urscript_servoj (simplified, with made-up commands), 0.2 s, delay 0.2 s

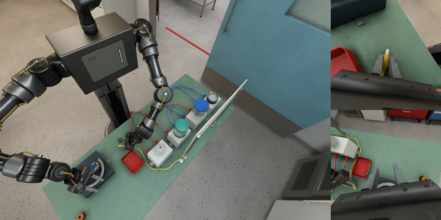R joints 86 69 -104 113 -39 -12 -86, 542 -365 226, 49 31 -81, 53 -85 0, 40. L joints 57 -8 -97 60 -54 3 -153, 374 -159 17, -32 -47 -82, -82 57 0, 17. Torso joints 906. Base. Camera 767 -183 1077, -35 36 -87, 64 77 6
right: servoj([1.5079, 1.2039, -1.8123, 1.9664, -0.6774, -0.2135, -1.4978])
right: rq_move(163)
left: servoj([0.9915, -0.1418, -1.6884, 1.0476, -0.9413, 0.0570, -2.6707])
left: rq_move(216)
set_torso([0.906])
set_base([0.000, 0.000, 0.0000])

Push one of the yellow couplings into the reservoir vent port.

right: servoj([1.5086, 1.2031, -1.8121, 1.9684, -0.6789, -0.2156, -1.4958])
left: servoj([1.0154, -0.0858, -1.6430, 1.1952, -0.9725, -0.0031, -2.5770])
left: rq_move(255)
set_base([0.000, 0.000, -0.0005])
